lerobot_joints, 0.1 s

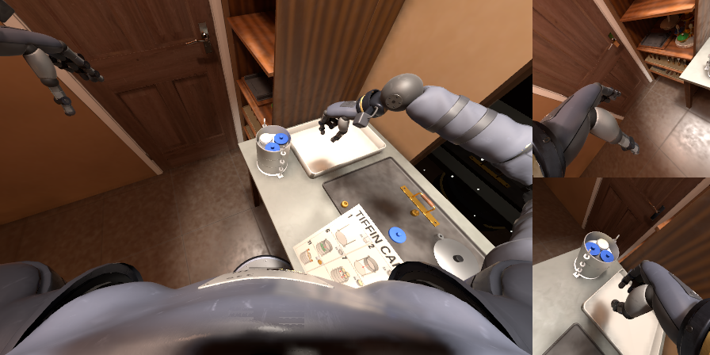R joints 70 61 -73 110 78 -56 6, 529 -205 1055, 0 1 -100, 74 67 1, 15, tips 15 26 124, 15 68 125, 7 43 75, -10 40 66, -22 39 60. L joints 63 78 -30 112 78 -91 28, 480 401 1242, 0 0 -100, -100 0 0, 96, tips 15 12 123, 21 -106 124, 4 -106 125, -13 -107 122, -28 -104 102. Torso joints 789. Base. Camera 117 0 1484, 51 0 -86, 0 -100 0
{"right_j1.pos": 70.4, "right_j2.pos": 60.9, "right_j3.pos": -72.9, "right_j4.pos": 110.2, "right_j5.pos": 77.6, "right_j6.pos": -55.8, "right_j7.pos": 6.3, "right_grip.pos": 15, "right_thumb_x.pos": 15.1, "right_thumb_y.pos": 26.3, "right_thumb_z.pos": 124.1, "right_index_x.pos": 14.7, "right_index_y.pos": 68.2, "right_index_z.pos": 125.4, "right_middle_x.pos": 6.6, "right_middle_y.pos": 43.5, "right_middle_z.pos": 74.6, "right_ring_x.pos": -9.6, "right_ring_y.pos": 40.4, "right_ring_z.pos": 66.3, "right_little_x.pos": -21.6, "right_little_y.pos": 39.1, "right_little_z.pos": 60.1, "left_j1.pos": 62.7, "left_j2.pos": 77.7, "left_j3.pos": -30.1, "left_j4.pos": 112.4, "left_j5.pos": 78.3, "left_j6.pos": -90.7, "left_j7.pos": 28.2, "left_grip.pos": 100, "left_thumb_x.pos": 15.1, "left_thumb_y.pos": 12.0, "left_thumb_z.pos": 123.1, "left_index_x.pos": 21.1, "left_index_y.pos": -105.7, "left_index_z.pos": 124.2, "left_middle_x.pos": 4.0, "left_middle_y.pos": -106.2, "left_middle_z.pos": 125.3, "left_ring_x.pos": -12.5, "left_ring_y.pos": -106.9, "left_ring_z.pos": 121.5, "left_little_x.pos": -28.1, "left_little_y.pos": -104.4, "left_little_z.pos": 102.2, "t1.pos": 789.1, "forward.pos": 0.0, "left.pos": 0.0, "turn_left.pos": 0.0}

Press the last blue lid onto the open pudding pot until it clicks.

{"right_j1.pos": 67.0, "right_j2.pos": 70.3, "right_j3.pos": -72.1, "right_j4.pos": 115.2, "right_j5.pos": 76.8, "right_j6.pos": -52.7, "right_j7.pos": 7.8, "right_grip.pos": 15, "right_thumb_x.pos": 15.3, "right_thumb_y.pos": 25.6, "right_thumb_z.pos": 124.2, "right_index_x.pos": 14.5, "right_index_y.pos": 68.2, "right_index_z.pos": 125.4, "right_middle_x.pos": 6.6, "right_middle_y.pos": 43.6, "right_middle_z.pos": 74.8, "right_ring_x.pos": -9.6, "right_ring_y.pos": 40.4, "right_ring_z.pos": 66.4, "right_little_x.pos": -21.5, "right_little_y.pos": 39.2, "right_little_z.pos": 60.2, "left_j1.pos": 62.6, "left_j2.pos": 77.7, "left_j3.pos": -30.1, "left_j4.pos": 112.5, "left_j5.pos": 78.3, "left_j6.pos": -90.6, "left_j7.pos": 28.2, "left_grip.pos": 100, "left_thumb_x.pos": 15.1, "left_thumb_y.pos": 12.0, "left_thumb_z.pos": 123.1, "left_index_x.pos": 21.1, "left_index_y.pos": -105.7, "left_index_z.pos": 124.2, "left_middle_x.pos": 4.0, "left_middle_y.pos": -106.2, "left_middle_z.pos": 125.3, "left_ring_x.pos": -12.5, "left_ring_y.pos": -106.9, "left_ring_z.pos": 121.5, "left_little_x.pos": -28.1, "left_little_y.pos": -104.4, "left_little_z.pos": 102.2, "t1.pos": 789.1, "forward.pos": 0.0, "left.pos": 0.0, "turn_left.pos": 0.0}
